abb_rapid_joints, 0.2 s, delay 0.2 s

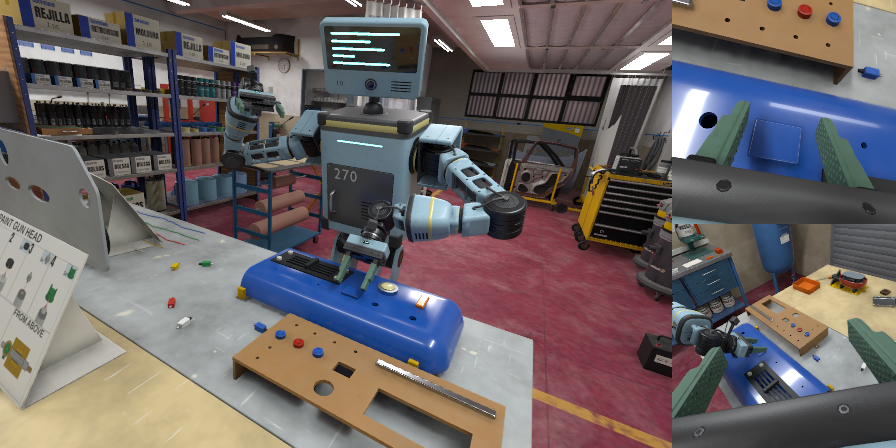R joints 58 61 4 135 -78 71 10, 344 -220 452, 57 77 -29, 81 -58 5, 110. L joints 78 49 -96 128 16 -79 -90, 460 189 62, 75 0 -67, 0 -100 0, 61. Torso joints 508. Base. Camera 1153 510 479, -83 -46 -33, -50 86 8
T_ROB_R: MoveAbsJ [58.3,60.7,4.2,135.2,-78.0,71.1,9.9], vmax, fine, tool0;
T_ROB_R: g_MoveTo 110.0;
T_ROB_L: MoveAbsJ [78.4,49.1,-95.6,128.5,16.5,-78.9,-89.7], vmax, fine, tool0;
T_ROB_L: g_MoveTo 60.6;
Set_torso [508.4];
Set_base [0.0,0.0,0.0];

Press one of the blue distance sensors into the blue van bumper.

T_ROB_R: MoveAbsJ [58.4,60.7,4.2,135.2,-78.0,71.1,10.0], vmax, fine, tool0;
T_ROB_L: MoveAbsJ [82.9,42.5,-94.6,112.5,22.7,-66.9,-97.6], vmax, fine, tool0;
T_ROB_L: g_MoveTo 57.6;
Set_base [-0.1,0.2,0.0];
